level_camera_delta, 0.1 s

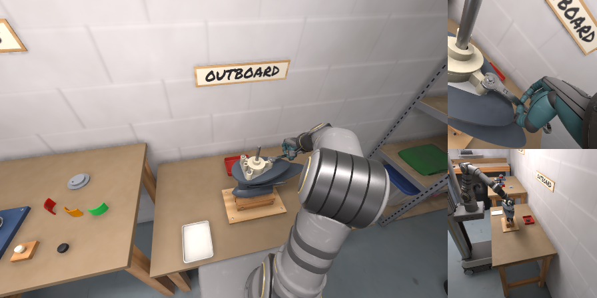R 251 518 495, 0 100 0, -20 0 98, 2, tips 14 29 90, 15 49 93, 6 38 53. Base. Head -12 44. Camera 818, 0 69 72, 100 0 0

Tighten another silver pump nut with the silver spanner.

R503501491500511500498t503510495i503487492m500500500 B500500500 E500500
